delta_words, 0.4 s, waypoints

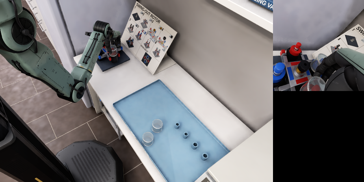R -163 818 987, 0 100 2, 29 -2 96, 44, tips 20 24 148, 32 87 150, 8 87 149, -13 52 67. Base. Camera 949, -1 79 62, 100 2 0

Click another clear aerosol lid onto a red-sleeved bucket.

R down 14 away 1 tipaway 0 close 15t502525494i497486497m500488496r500500500 B500500500
